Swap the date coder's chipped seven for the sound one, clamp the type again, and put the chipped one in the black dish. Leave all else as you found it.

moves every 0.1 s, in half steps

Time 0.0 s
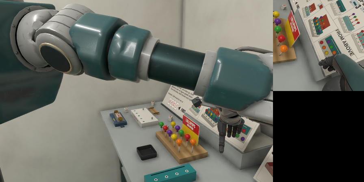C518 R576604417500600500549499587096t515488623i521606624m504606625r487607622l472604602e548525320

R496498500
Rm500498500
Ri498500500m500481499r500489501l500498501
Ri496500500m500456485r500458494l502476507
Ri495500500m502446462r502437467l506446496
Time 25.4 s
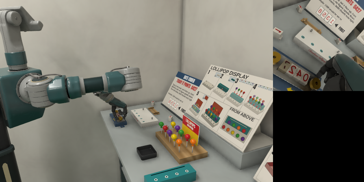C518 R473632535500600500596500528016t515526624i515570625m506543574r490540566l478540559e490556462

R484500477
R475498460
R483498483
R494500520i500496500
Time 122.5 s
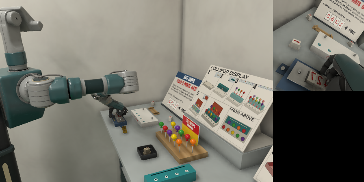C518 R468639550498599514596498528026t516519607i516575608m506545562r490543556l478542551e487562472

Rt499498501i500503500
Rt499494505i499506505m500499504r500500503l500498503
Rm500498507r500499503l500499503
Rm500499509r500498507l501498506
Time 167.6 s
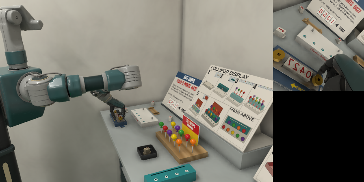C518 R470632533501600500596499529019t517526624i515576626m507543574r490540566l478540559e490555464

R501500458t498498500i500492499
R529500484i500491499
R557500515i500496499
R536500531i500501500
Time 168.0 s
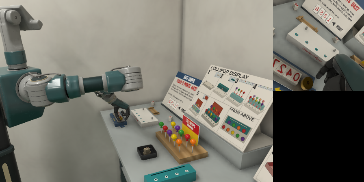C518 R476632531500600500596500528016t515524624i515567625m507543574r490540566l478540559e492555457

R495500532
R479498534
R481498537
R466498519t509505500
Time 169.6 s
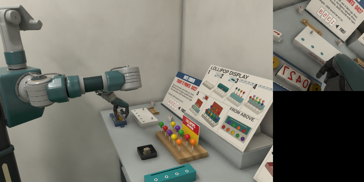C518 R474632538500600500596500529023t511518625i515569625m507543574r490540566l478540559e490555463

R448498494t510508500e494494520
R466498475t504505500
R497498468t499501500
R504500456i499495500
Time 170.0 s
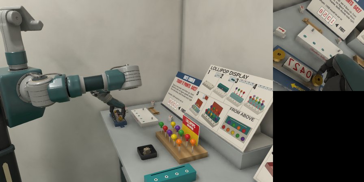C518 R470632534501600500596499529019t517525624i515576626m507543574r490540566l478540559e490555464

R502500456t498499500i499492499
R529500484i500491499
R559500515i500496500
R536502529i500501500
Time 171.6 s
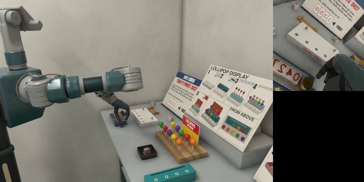C518 R478633531500600500596500528016t515524624i515568625m507543574r490540566l478540559e492555457

R495500532
R479498534
R481498537t506501500
R466498519t509505500
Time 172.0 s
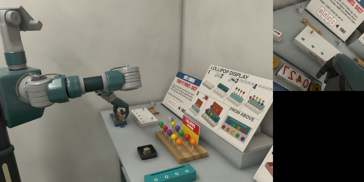C518 R474633538500600500596500529023t512518624i515569625m507543574r490540566l478540559e490555463

R450496494t509508500
R466498473t503505500
R495498465t499501500e506490478
R504500456t498499500i500495499e509492467
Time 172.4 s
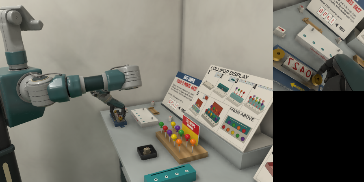C518 R470632533501600500596499529019t516525624i515576626m507543574r490540566l478540559e490555464

R501500458i500491499
R529500484t499499500i500491499
R559500517i500497500
R536500531i500501500
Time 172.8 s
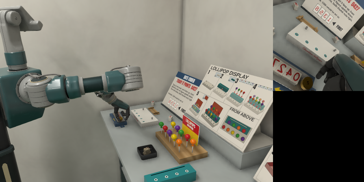C518 R478633532500600500596500528016t515524624i515568625m507543574r490540566l478540559e492554457

R495500532
R479498534
R481498537
R464498517t509504500
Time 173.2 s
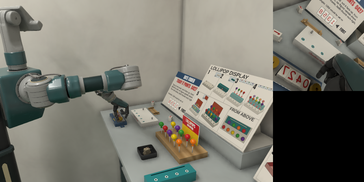C518 R474633538500600500596500529023t511518625i515569625m507543574r490540566l478540559e490555464

R450498492t510508500
R466498475t504505500
R498498472t500501500
R516500481t498499500
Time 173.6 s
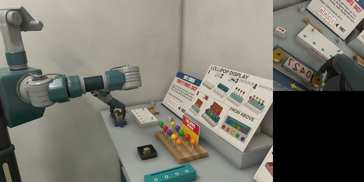C518 R471633534501600500596499529019t517525624i515574626m507543574r490540566l478540559e490555464

R516500497t498499500i500493499
R509498507i500494500
Ri500498500
Ri499501500
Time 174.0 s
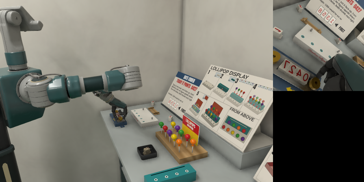C518 R473632535500600500596500529016t516524624i515568625m507543574r490540566l478540559e490555462

R498500500
R502500498i500501500
R523500490
R539500483
R518498497
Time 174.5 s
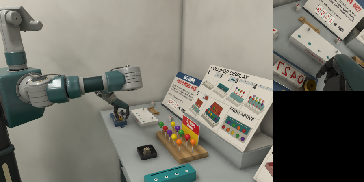C518 R477633533500600500596500529020t515521625i515569625m507543574r490540566l478540559e491555458

R490498519500500500500
R481500537t501504499
R481498539t506504500
R464496519t510507500
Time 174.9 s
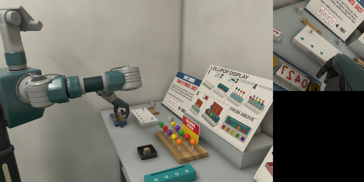C518 R475633537500600499596500529024t509517624i515569625m507543574r490540566l478540559e490555464

R450498492t509510499
R466500473t503504499e500498498
R497498468t499499500e508492475
R503500458t498498501
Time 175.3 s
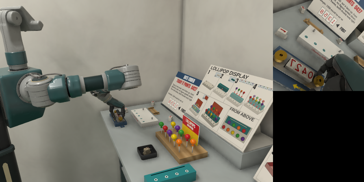C518 R470632535500600500596499529018t517526624i516575626m507543574r490540566l478540559e490555464

R502500456i499493499
R527500484t499499500i500492499
R557500515
R536502531i500499500
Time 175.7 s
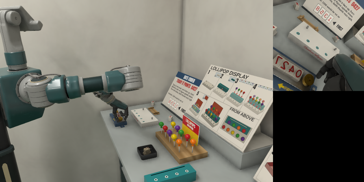C518 R476633531500600500596500529016t515524624i515568625m507543574r490540566l478540559e491554458

R495500532i500501500
R479498536
R481498537
R466498517t510506500
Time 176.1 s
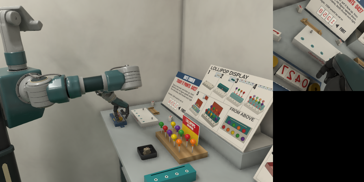C518 R475633537500600499596500529024t509517624i515569625m507543574r490540566l478540559e490555464

R450498492t509509500
R466498473t503505500
R495498467t499500500
R503500458t498499500
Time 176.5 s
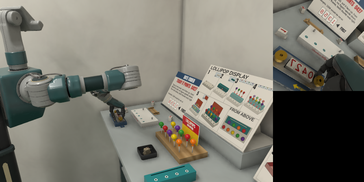C518 R470633535500600500596500529019t517526624i516575626m507543574r490540566l478540559e490555464

R497500460i499493499
R504498496i500491499
R515500533500494500500
R513502535500466502500i500499500
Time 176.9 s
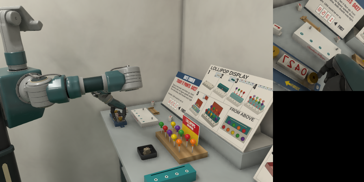C518 R472633533500600500595500530017t516525624i515569625m507543574r490540566l478540559e491555461

R505500514500436500500e510486449
R500498498500422500500e512482431
R498496496502422500500i500501500
R496498498502450500500
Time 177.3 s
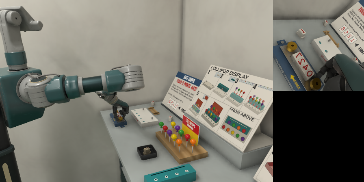C518 R473633535500600500568500573016t516525624i515569625m507543574r490540566l478540559e493552450

hold
hold
R498498500
Rt499503500i500498500
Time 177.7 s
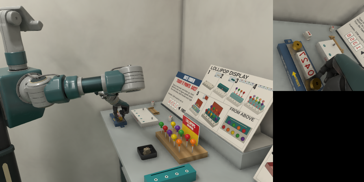C518 R473633535500600500562500578017t516525624i515569625m507543574r490540566l478540559e493552448

Rt499505500i500496500
hold
Rt500505500i500496500
R498500500500502500500t501505499i501496499
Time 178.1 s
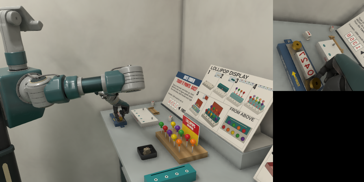C518 R473633535500600500562500578012t515528625i515567625m507543574r490540566l478540559e493552447

R498500500500514500500t502515496i502486496m500500498r500500497l501500498
R498500500500530500500t503524491i504477491m500500497
R496498502500538500500t503527489i504474490m500500497r500500497l501500497
R496498502500538498500t505529488i505473489m500500497r500500497
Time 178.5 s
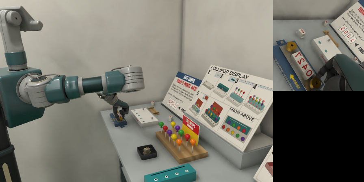C518 R473633535499600500576500566008t512530624i516564625m507543571r490540563l479540557e492553451

R498498502500538498500m500500497r500500497l500500498
R498498502500538500500m500500497r500500497l500500498
R498498500498538500500t510529488m500500497r500500497l500501498e493498536
R498498500498536498500
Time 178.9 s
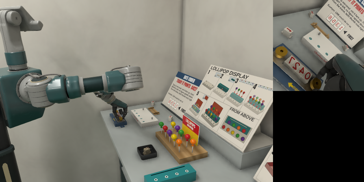C518 R473633535499600500591501542008t510531624i515564624m507543568r490540560l479540554e491554459

R498498500500528498500t511529488m500500497r500501497l500501498
R496498500500520500500
R496498500500514500500
R496498506500512500500t511528488m500501498r500501499l500501499
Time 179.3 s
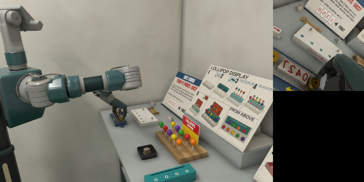C518 R473633534500600500596500528007t511532623i515563624m507543565r490541557l478541552e490555463

R496498506500512500500
R496496506500514500500
R496496506500522500500t512528489i505475490m500501499r500501499
R495498508500530500500
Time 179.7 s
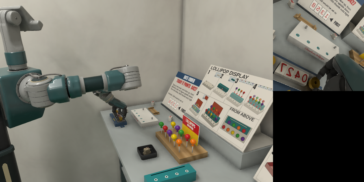C518 R473633534500600499599500514007t510532623i515563624m507545563r490542556l478542551e489556466

R495496508502526500500
R496496506502518500500
R498500500500496500500t515527489r499501500
hold
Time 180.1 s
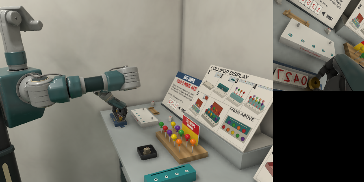C518 R473633534500600500600500501007t509532623i516563624m507545563r490542556l478542551e489556468

R496498504500496500500t516527489
hold
hold
R497496510t509520492i503483493
Rt503507498i501494498
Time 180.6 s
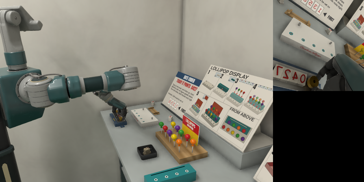C518 R473633533500600499600500505005t513533623i516561624m507545562r489543556l478542551e489556468

R497494510t500499500i500501500
R497492510502496500500t501499500i500501500
R497494508502486500500t502499500i500501500
R498496506502474500500t502499500i501500500
